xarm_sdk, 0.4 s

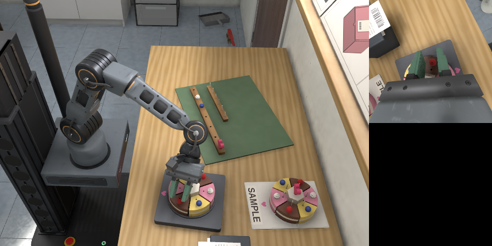R 428 -308 106, -22 -67 -71, -95 31 0, 27. Base. Camera 467 -886 1002, -3 70 -72, 100 4 0
arm.set_servo_cartesian([428.1, -307.9, 105.9, 179.8, -45.2, -107.9])
arm.set_gripper_position(246)
base.move(0.0, 0.0, 0.0)

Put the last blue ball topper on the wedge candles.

arm.set_servo_cartesian([445.1, -241.4, 120.0, 180.6, -45.0, -99.7])
base.move(0.1, 0.0, 0.0)
